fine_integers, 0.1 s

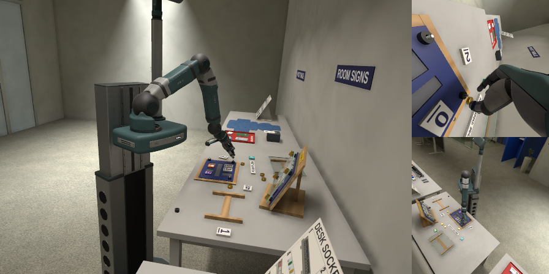R 190 549 63, 50 22 -84, -41 91 0, 16, tips 15 25 124, 15 69 126, 6 43 74. Base. Camera 960 -767 606, -57 77 -28, 79 61 5
19048,54856,6338,-5356,25158,1584,1610,1509,2493,12421,1531,6897,12566,622,4309,7414,0,0,0

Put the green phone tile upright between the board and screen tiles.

19049,54875,6316,-5345,25152,1576,1576,1491,2500,12423,1507,6913,12569,636,4328,7391,-5,0,13
